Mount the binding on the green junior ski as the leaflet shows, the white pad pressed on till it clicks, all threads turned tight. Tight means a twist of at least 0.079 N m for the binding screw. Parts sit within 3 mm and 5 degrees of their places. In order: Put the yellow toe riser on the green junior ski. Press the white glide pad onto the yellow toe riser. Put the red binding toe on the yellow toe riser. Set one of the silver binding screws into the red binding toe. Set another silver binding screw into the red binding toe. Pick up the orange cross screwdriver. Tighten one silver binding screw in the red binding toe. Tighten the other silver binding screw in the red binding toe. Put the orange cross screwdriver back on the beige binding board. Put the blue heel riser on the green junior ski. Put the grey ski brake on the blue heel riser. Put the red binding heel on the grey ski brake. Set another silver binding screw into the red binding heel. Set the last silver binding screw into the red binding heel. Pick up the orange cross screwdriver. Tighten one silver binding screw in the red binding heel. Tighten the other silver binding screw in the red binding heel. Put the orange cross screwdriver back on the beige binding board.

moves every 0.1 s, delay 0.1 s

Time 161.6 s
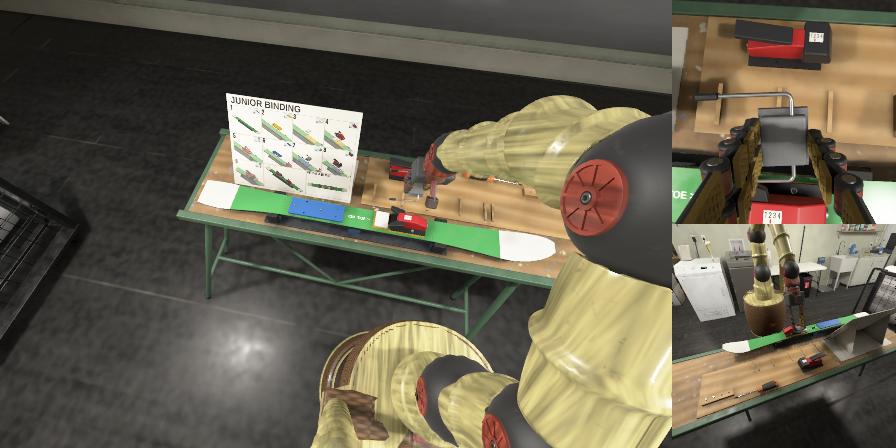C563 R555675373503592538600501491041e550538271

R447503500500501507500
R447504500499501507500
R447506499494502506500
R448508499489502504500
R448510499482502502500
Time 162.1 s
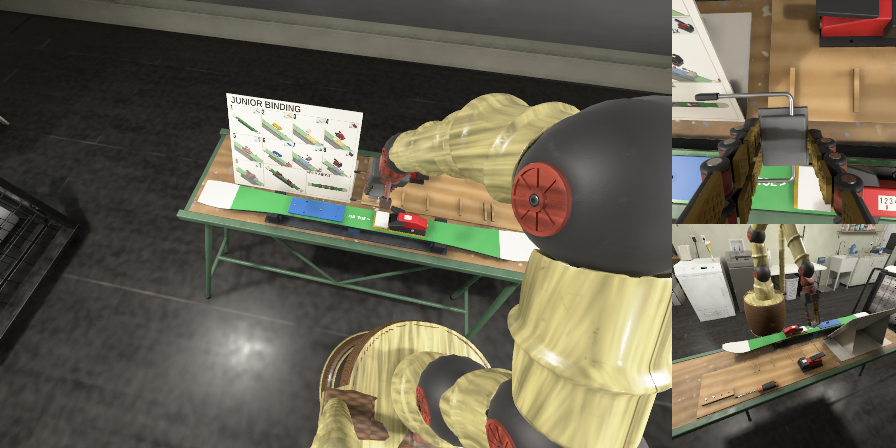C563 R527678373496594534599509487041e543539275

R449512499478502499500
R455515499480502498500
R463517498484502498500
R475514497490502499500
R486510498
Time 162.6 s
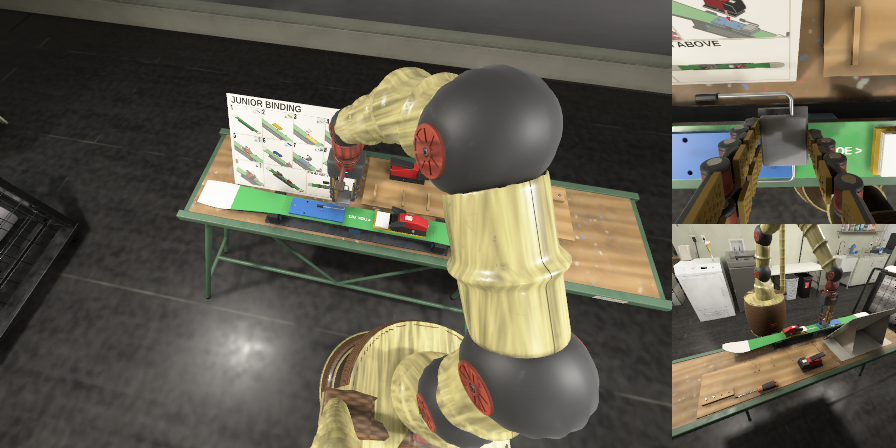C563 R504686371500600502598501481041e531547293

R495505498
R499501499
R500500500
hold
hold
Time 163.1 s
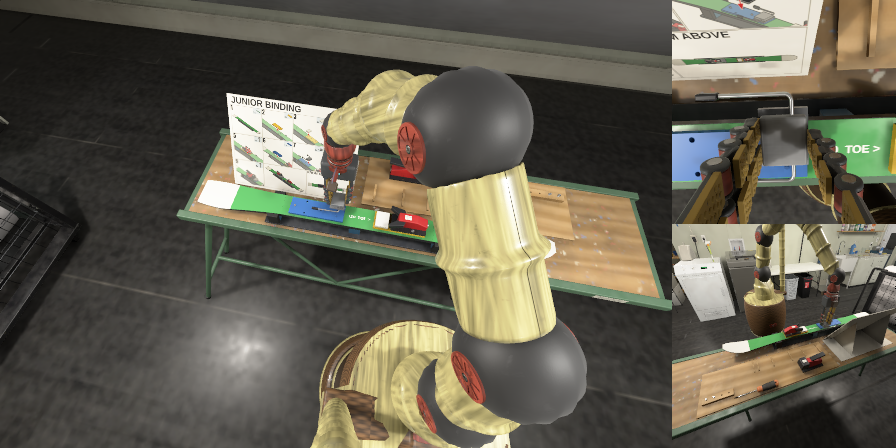C563 R501689372499600501598501480041e528550297

hold
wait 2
R502498498
R503498498
hold
Re496497511
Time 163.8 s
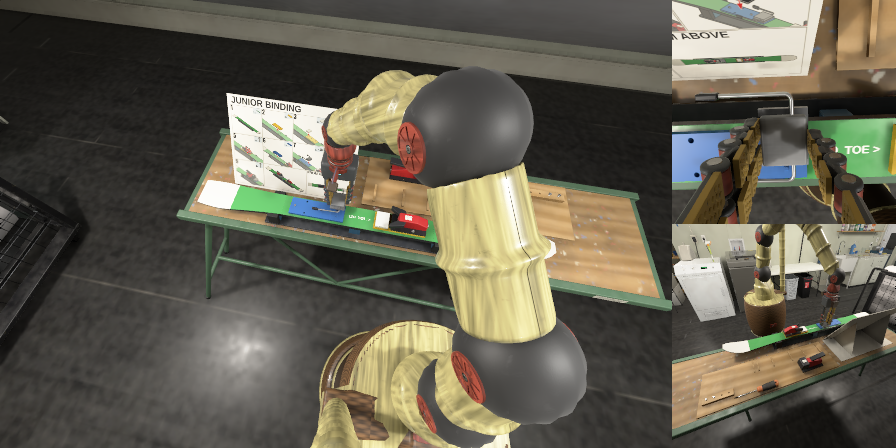C563 R501689371499600501598501481041e528550297

Re495497511
hold
R501498496
R500499490
R498500484499500500500
